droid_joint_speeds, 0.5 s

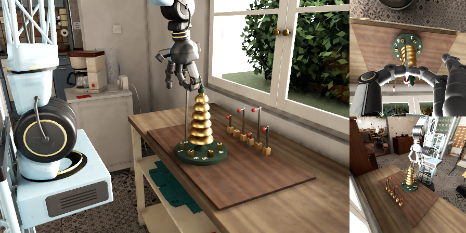R joints 10 -2 22 125 3 47 -79, 535 110 298, 18 7 -98, 2 100 7, 1, tips 0 -15 157, 30 94 176, 0 9 159, -30 106 172. Torso joints 420. Base. Camera 41 -703 529, 45 83 -33, 88 -48 -2

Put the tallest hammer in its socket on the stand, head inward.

[0.06, 0.00, -0.19, 0.12, 0.30, -0.10, -1.23, 1.00, 0.000, 0.000, 0.000, 0.000, 0.000, 0.000, 0.000, 0.000, 0.000, 0.000, 0.000, 0.000, 0.000, 0.000, 0.000, 0.000]
